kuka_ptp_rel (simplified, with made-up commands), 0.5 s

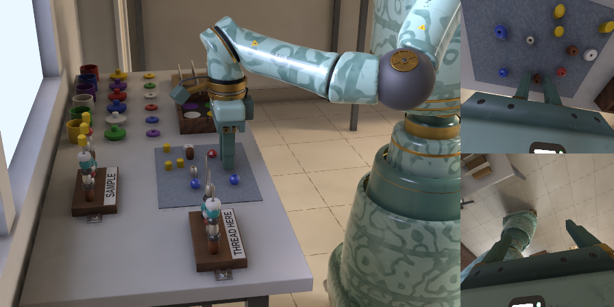R joints 2 120 20 136 -88 90 -157, 334 -307 276, 0 0 -100, 0 -100 0, 110. L joints 44 48 -39 97 97 -119 78, 486 332 19, 0 0 -100, 12 -99 0, 25. Torso joints 282. Camera 501 1329 520, -2 -90 -44, -100 2 -1

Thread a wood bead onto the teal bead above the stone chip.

L: PTP_REL {A1 -0.07, A2 0.06, A3 -0.01, A4 -0.02, A5 -0.02, A6 0.10, A7 -0.11}
L: GRIP(0.4)
